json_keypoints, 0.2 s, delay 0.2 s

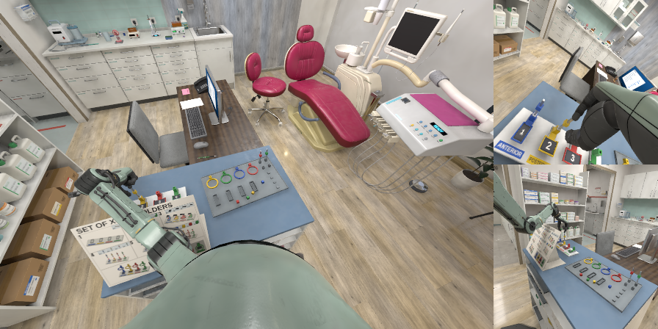R 519 560 172, 0 1 -100, 96 29 0, 12, tips 19 33 149, 21 76 149, 8 52 89, -13 48 79. Base. Camera 104 -1 872, 64 2 -77, 3 -100 0
{"arm": {"points": [519.5, 558.8, 292.4, 503.9, 555.6, 172.4, 534.3, 564.6, 172.4], "thumb": [19.5, 33.3, 149.1], "index": [20.8, 76.1, 149.4], "middle": [8.2, 52.1, 89.2], "ring": [-13.1, 48.1, 79.2]}, "base": [0.0, 0.0, 0.000]}

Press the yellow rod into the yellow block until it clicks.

{"arm": {"points": [526.2, 549.5, 305.6, 506.3, 543.6, 186.2, 539.7, 553.5, 185.2], "thumb": [19.7, 33.1, 149.1], "index": [19.8, 82.2, 151.1], "middle": [8.1, 52.0, 89.2], "ring": [-13.2, 48.2, 78.6]}}
